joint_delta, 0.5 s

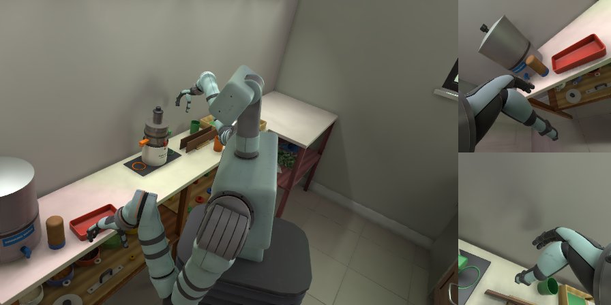R joints 20 56 53 82 82 -118 43, 401 -684 220, 12 17 -98, 80 -60 0, 64, tips 13 1 105, 18 77 106, 3 78 105. L joints 18 2 -18 143 55 -156 82, 379 140 125, 0 0 -100, -100 0 0, 81, tips 13 10 103, 18 -89 104, 3 -89 105. Torso joints 211. Base. Camera 75 776 883, 3 -86 -50, -97 -14 19

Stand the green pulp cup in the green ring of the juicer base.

R482482546372312700473499t500500500i500500500m500500500 L500501500500500501500500 B500500500
